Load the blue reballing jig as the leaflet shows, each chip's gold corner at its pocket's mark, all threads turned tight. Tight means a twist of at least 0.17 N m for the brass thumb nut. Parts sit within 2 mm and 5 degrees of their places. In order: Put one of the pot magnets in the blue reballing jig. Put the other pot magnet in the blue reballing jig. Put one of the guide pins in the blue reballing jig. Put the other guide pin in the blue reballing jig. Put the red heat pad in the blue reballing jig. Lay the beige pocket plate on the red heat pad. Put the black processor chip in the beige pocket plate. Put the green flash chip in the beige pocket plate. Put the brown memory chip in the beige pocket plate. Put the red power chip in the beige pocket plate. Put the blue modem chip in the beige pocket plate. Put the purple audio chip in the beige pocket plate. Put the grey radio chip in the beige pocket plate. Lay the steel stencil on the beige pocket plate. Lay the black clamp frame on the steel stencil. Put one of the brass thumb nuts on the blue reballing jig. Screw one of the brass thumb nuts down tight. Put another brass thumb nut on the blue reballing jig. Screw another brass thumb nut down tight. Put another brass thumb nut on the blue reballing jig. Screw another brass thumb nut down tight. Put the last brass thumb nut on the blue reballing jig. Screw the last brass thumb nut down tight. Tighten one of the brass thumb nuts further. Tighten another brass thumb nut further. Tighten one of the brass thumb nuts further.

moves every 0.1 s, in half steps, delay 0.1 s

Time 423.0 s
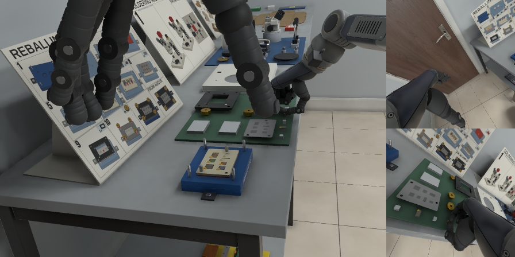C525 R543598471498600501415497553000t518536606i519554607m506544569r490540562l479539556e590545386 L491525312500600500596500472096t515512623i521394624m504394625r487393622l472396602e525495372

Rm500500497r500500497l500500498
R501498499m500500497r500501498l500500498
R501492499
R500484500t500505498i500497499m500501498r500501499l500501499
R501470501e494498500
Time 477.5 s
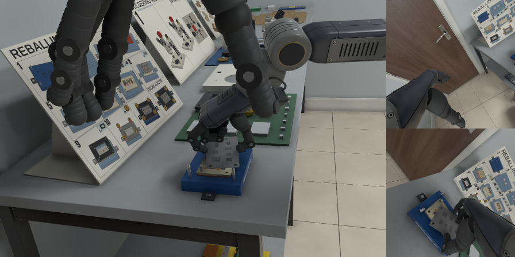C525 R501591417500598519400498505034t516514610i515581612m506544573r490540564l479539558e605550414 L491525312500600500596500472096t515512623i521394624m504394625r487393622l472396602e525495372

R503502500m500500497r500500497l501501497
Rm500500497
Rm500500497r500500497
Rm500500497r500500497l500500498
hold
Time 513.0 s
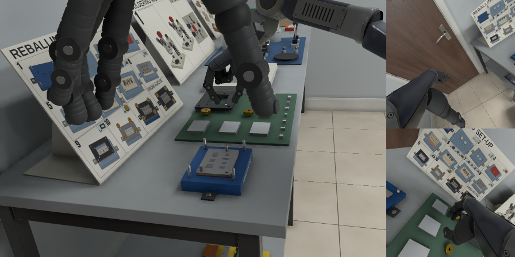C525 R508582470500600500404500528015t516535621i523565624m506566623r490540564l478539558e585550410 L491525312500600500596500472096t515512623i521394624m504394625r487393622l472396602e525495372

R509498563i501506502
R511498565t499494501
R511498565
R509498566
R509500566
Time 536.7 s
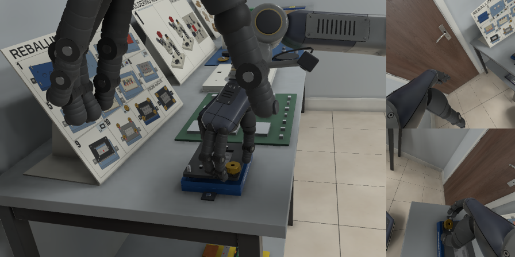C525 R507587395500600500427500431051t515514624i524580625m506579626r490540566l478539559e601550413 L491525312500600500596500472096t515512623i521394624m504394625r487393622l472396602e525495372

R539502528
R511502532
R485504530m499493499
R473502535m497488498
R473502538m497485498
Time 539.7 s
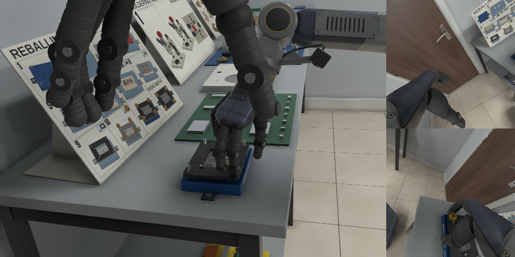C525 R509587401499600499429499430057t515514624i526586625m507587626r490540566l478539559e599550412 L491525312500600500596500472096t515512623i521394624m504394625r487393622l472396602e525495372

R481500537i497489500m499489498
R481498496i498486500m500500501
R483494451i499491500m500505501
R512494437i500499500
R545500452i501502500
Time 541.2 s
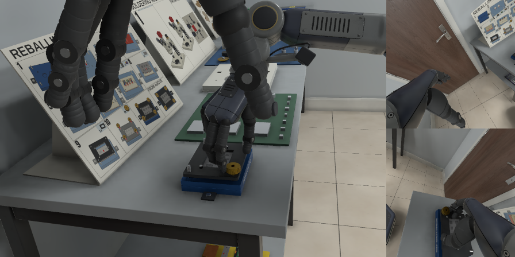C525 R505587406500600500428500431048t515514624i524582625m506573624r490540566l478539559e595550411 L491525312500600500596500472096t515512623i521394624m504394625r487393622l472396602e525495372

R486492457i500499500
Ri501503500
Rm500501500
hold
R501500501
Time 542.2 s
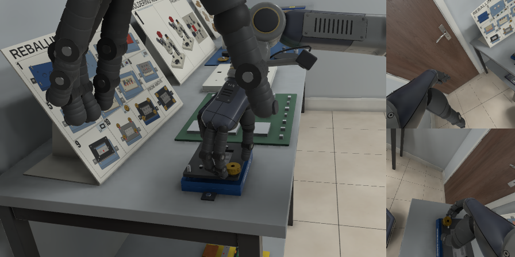C525 R508587396500600500428500431050t515514624i523579625m506579625r490540566l478539559e602550413 L491525312500600500596500472096t515512623i521394624m504394625r487393622l472396602e525495372

R526502530
R495502534
R477502533m498491499
R470502538m497487499
R473502541m497484498
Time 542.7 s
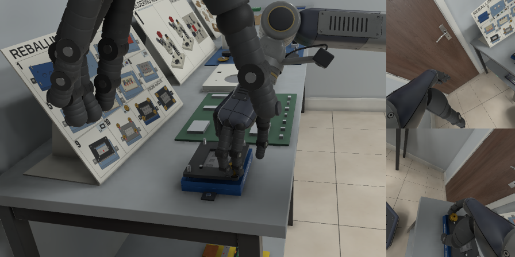C525 R510587400500600499429499430057t515514624i525583625m508589626r490540566l478539559e600550412 L491525312500600500596500472096t515512623i521394624m504394625r487393622l472396602e525495372

R479502543i497493500m499486498
R482500519i497487500m500497499
R481496471i498487500m500503501
R495492441i500494500m500505501
R531498441i500499500
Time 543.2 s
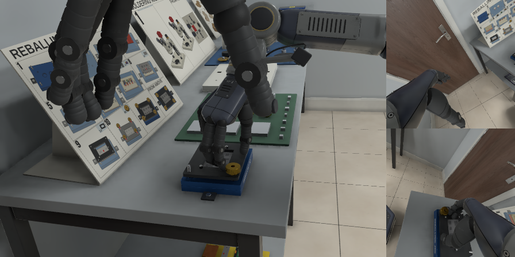C525 R504587404500600500428500431048t515514624i523578625m506576624r490540566l478539559e595550411 L491525313500600500596500472096t515512623i521394624m504394625r487393622l472396602e525495372

R551502469i501503500
R550502508
R526502530
R495502534i500501500m500497500
R477502533m499491499
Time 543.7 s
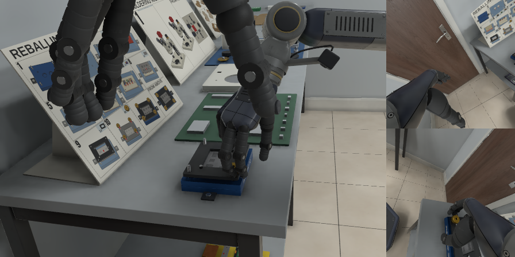C525 R513587398500600500428499430055t515514624i524579625m508589626r490540566l478539559e604550413 L492525312500600500596500472096t515512623i521394624m504394625r487393622l472396602e525495372

R471502536m497487499
R476502540m497484498
R479502546i497493500m499486498
R481500520i497487500m500497499
R479496470i498486500m501503501
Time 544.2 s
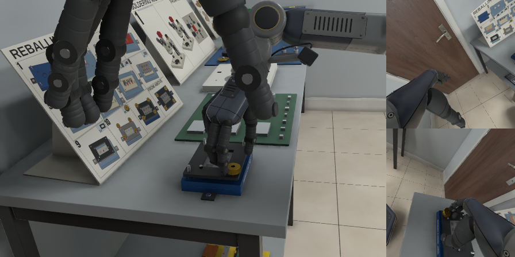C525 R506587406500600500428500431050t515514624i524584625m506574624r490540566l478539559e596550411 L491525312500600500596500472096t515512623i521394624m504394625r487393622l472396602e525495372

R495494441i500496500m501505501
R531498441i500501500
R551502469i501503500
R551504510m500501500
R528502532
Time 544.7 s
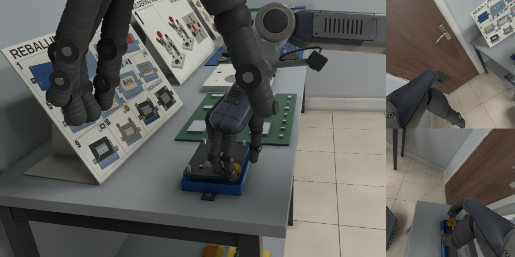C525 R511587396500600500428500431050t515514624i523578625m507579625r490540566l478539559e604550413 L491525312500600500596500472096t515512623i521394624m504394625r487393622l472396602e525495372

R495502534
R474502533m498491499
R470502538m497488499
R476502540m497484498
R479502543i497493500m498486498
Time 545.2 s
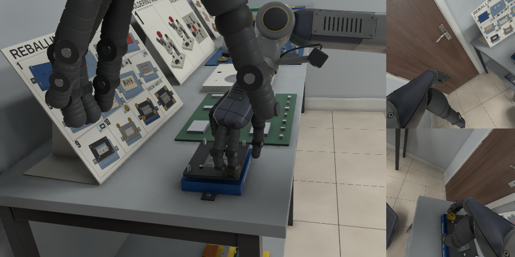C525 R508587402500600500429499430057t515514624i527588625m506583626r490540566l478539559e598550411 L491525312500600500596500472096t515512623i521394624m504394625r487393622l472396602e525495372

R479498519i496487500m499496499
R479496472i497486500m500503501
R497494442i499492500m501505501
R531498441i500499500
R551502469i501503500
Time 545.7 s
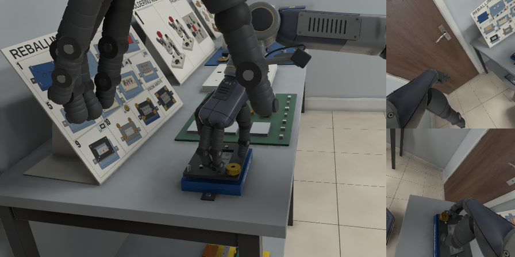C525 R505586398500600500428500431048t515514624i523575625m506578625r490540566l478539559e598550412 L491525313500600500596500472096t515512623i521394624m504394625r487393622l472396602e525495372

R551502510
R528502532i501503500
R495502534
R474502533m499491499
R470502538m497487499
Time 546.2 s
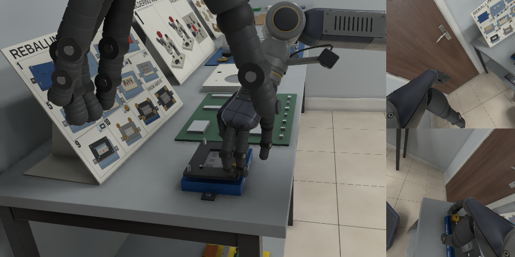C525 R512587399499600500429499430056t515514624i524579625m509590626r490540566l478539559e602550412 L492525312500600500596500472096t515512623i521394624m504394625r487393622l472396602e525495372

R476502540i499499500m497484498
R479502543i497493500m498486498
R479500519i496487500m499496499
R479496472i498486500m500503501
R487492447m501505501
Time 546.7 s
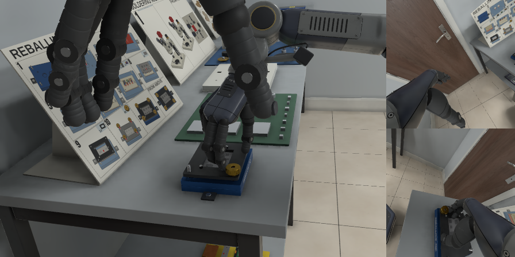C525 R505587405500600500428500431048t515514624i523579625m505574624r490540566l478539559e595550411 L491525313500600500596500472096t515512623i521394624m504394625r487393622l472396602e525495372

R506494456i501500500
R513498477i501503500
R508500491
hold
hold
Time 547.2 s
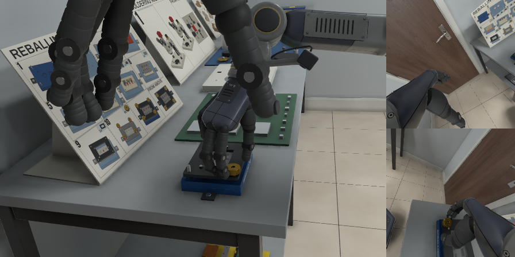C525 R505586397500600500428500431050t515514624i524579625m506579625r490540566l478539559e597550412 L491525312500600500596500472096t515512623i521394624m504394625r487393622l472396602e525495372

hold
R503484503t500505500i500495500m500495500
R505472510
R508474535t500505500i500495500
R513482565t500504500i500496500m500496500
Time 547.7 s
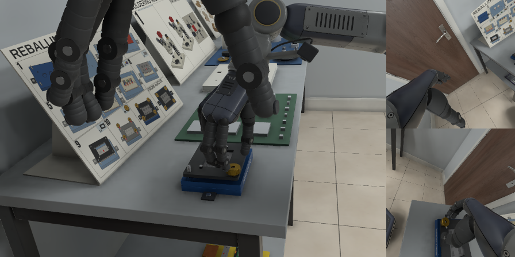C525 R506582401500600500428500431041t515519624i524574625m506574625r490540566l478539559e596550411 L491525312500600500596500472096t515512623i521394624m504394625r487393622l472396602e525495372

R519490591t500504500i500497500
R522496608i500499500m500499500
R524498615t501515497i499493499m500493498r500500498l501500499
R524498615t500503500i500498500m500498500r499500500l501500500
R524500615t501512498i499493499m500493499r500500498l500500498
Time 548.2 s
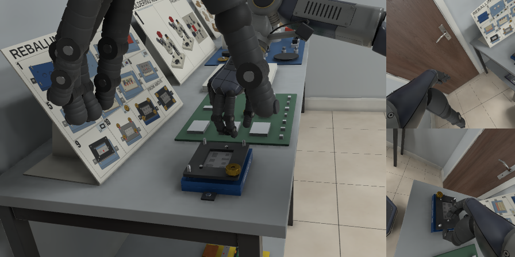C525 R511581429499600500428499431023t516530623i523568625m506568624r490540565l479539559e589550410 L491525312500600500596500472096t515512623i521394624m504394625r487393622l472396602e525495372

R524500615t499493501i500503500m500503501r500500501l500500501
R522498617t499494501i500503501m500503501r500500501
R522498617
R524500615
R523504610
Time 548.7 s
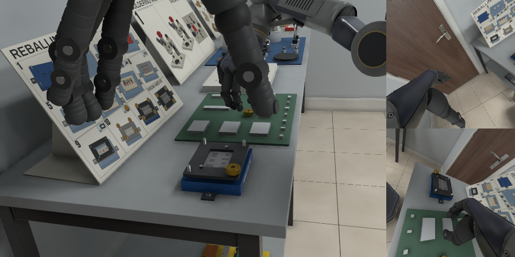C525 R518581461499600500428499431032t515523624i523571626m506571625r490540566l479539560e572547420 L491525312500600500596500472096t515512623i521394624m504394625r487393622l472396602e525495372

R518518586
R512534558
R507538528
R503532506
R501518499
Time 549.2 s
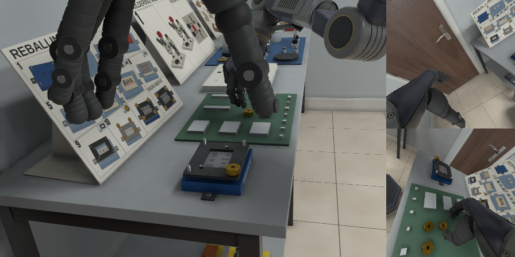C525 R521588476500600500428500431033t515523624i523571626m506571625r490540566l479539560e567544428 L491525313500600500596500472096t515512623i521394624m504394625r487393622l472396602e525495372

hold
hold
hold
R500508497
R501518496
R501520496
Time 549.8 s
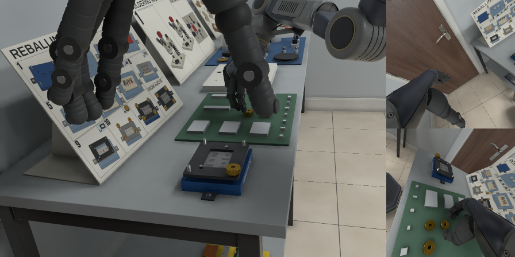C525 R520591476500600500428500431033t515523624i523571626m506571625r490540566l479539560e568544428 L491525312500600500596500472096t515512623i521394624m504394625r487393622l472396602e525495372

R501516499
R501508499
hold
hold
hold
hold
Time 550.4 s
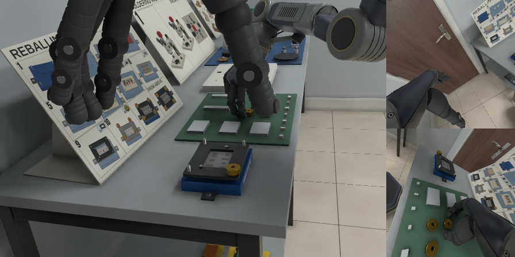C525 R520594475500600500428500431033t515523624i523571626m506571625r490540566l479539560e568544428 L491525312500600500596500472096t515512623i521394624m504394625r487393622l472396602e525495372

Rt500506500i500494500m500495500
hold
Ri500493500m500495500
Rt500505500i500493500m500495500
Rt500504500i500493500m500495500
Rt500499500i500498499m500495500
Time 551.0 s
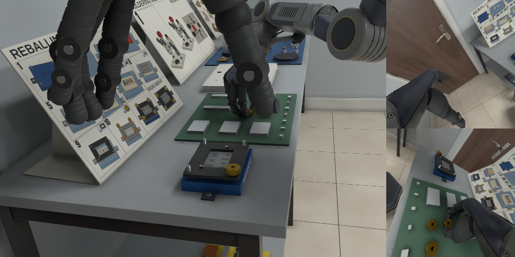C525 R520594475500600500428500431019t515529625i524563627m506563625r490540566l479539560e568544428 L491525312500600500596500472096t515512623i521394624m504394625r487393622l472396602e525495372

Rm500495500
R501500499m500494500
Rt501506499i500496499m500499499
Rt501513497i499493499m500498498r500500498l500500498
Rt501514497m500498498r500500497
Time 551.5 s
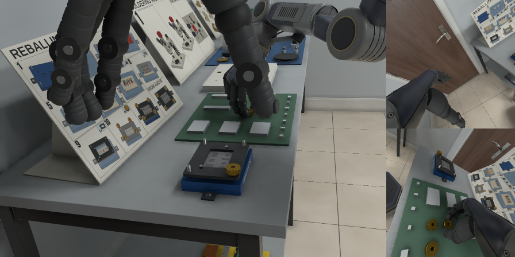C525 R520594475500600500428500431018t515528625i524561626m506560625r490540566l479539559e568544428 L491525312500600500596500472096t515512623i521394624m504394625r487393622l472396602e525495372

Rt501514497i499493498m500496498l501500497
Rt502513497m500495498r500500497
Rt502513496i499492497r500500497l501501498
Rl501500498
Rt503514496r500500497l500500498
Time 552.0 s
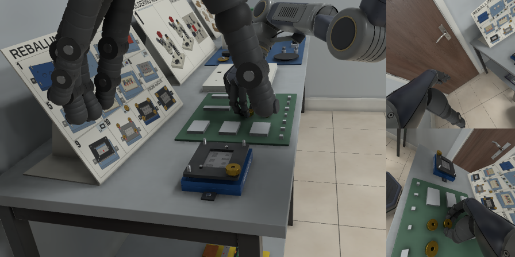C525 R520594475500600500428500431016t514530624i525561626m507560625r490540561l479540556e568544428 L491525312500600500596500472096t515512623i521394624m504394625r487393622l472396602e525495372

Ri498492497m499494497l500500498
R501490499t503515496i498491497r500501497l500500498
R501474499l500501498
R498452493r500501498l500501498e487496496
R494432483500498500500m500495498r500501498
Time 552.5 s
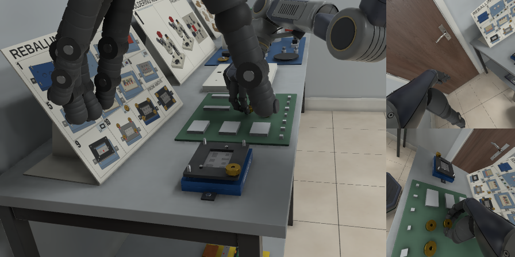C525 R520589475500600500428500431016t514530624i524561625m506559624r490541558l478541552e567544427 L491525313500600500596500472096t515512623i521394624m504394625r487393622l472396602e525495372

R477436457500492500500t503516495i498490497l500501499
R458460422500484500500t503517495m500494498r500501499l500501499
R444484399499478499500t503518495i498489497r499502499
R438496390499476499500
R438498390500478500500
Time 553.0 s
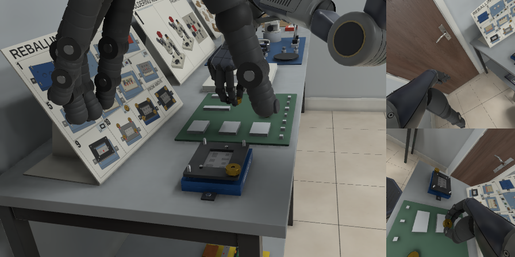C525 R508580454501600500439501421015t515530624i525562626m506560625r490543556l478542551e567545420 L491525312500600500596500472096t515512623i521394624m504394625r487393622l472396602e525495372

R441498390499478501500
R447500398499478501500
R453502412499482501500
R465506435499488501500t503517495i497488496
R479514461499492501500
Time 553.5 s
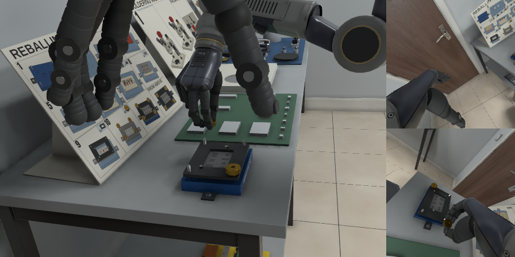C525 R494581430500600500454500411015t515530624i525562626m506560625r490543556l478542551e565545415 L491525312500600500596500472096t515512623i521394624m504394625r487393622l472396602e525495372

R491514483
R498506496
R503500500501500501500
hold
hold
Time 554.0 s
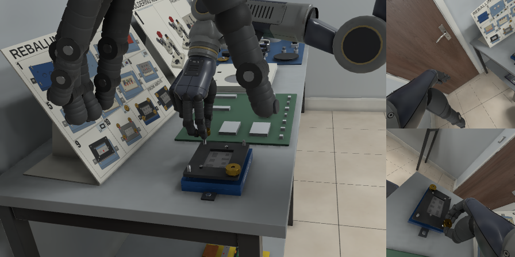C525 R493583428500600500456500410015t515530624i524562626m506560625r490543556l478542551e565545414 L491525312500600500596500472096t515512623i521394624m504394625r487393622l472396602e525495372

R500498500493500496500
R499500504488500492500
R499500504493500493500
R500500500497500497500e487494496
R503500497
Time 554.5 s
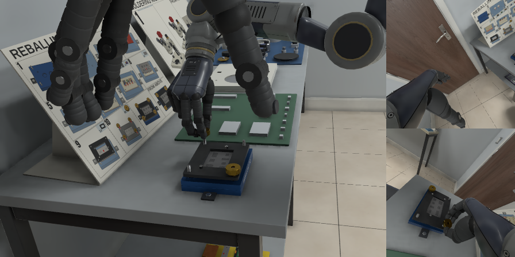C525 R492583428504600494455497411015t515530624i524562626m506560625r490543556l478542551e561543415 L491525312500600500596500472096t515512623i521394624m504394625r487393622l472396602e525495372

hold
hold
hold
R501500501
hold
R501500501t502516495i498487495m500495498
